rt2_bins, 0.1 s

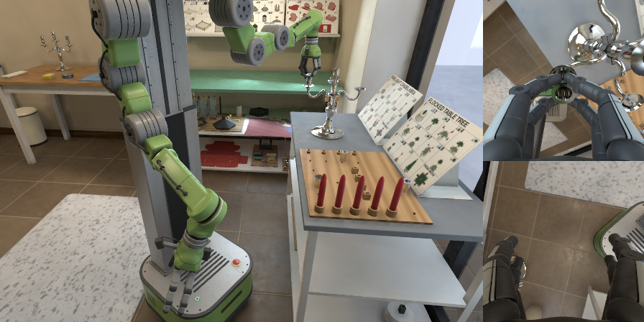R 341 -328 712, -20 -34 -92, -75 66 -8, 126, tips 18 -74 147, 18 74 147, -18 74 147, -18 -74 147. L 96 763 1029, 4 1 -100, 100 2 4, 1, tips 20 7 146, 18 -10 146, -18 -11 146, -18 11 146. Base. Camera 810 -601 1379, -57 66 -49, 76 65 -1

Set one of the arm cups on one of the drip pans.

0 128 128 128 128 128 128 0 128 128 128 128 128 128 128 128 128 128 128 128 129 128 124 128 128 128 255 128 128 128 128 128 128 128 128 128 128 128 128 128 128 128
